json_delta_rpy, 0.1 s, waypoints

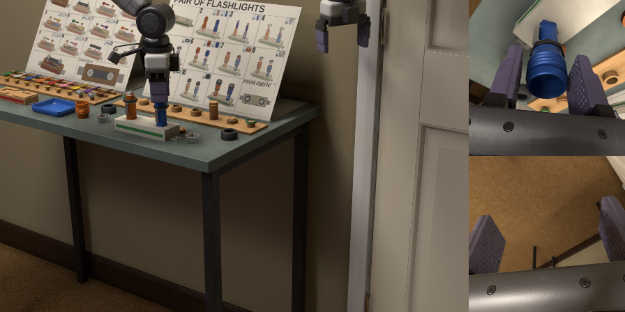R 103 -250 207, 0 -3 -100, 4 -100 3, 94. L 192 172 104, 0 -1 -100, 95 -30 0, 45. Base. Camera -1505 541 609, 89 -29 -36, -31 -95 -1

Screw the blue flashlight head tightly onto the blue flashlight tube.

{"right": {"rotation": {"roll": 0.7, "pitch": -0.2, "yaw": 0.1}}, "left": {"position": {"x": -0.1, "y": -0.3, "z": 0.1}, "rotation": {"roll": 0.0, "pitch": 0.0, "yaw": 23.0}}, "base": {"forward": -0.1, "left": -0.1, "turn_left": 0.0}}
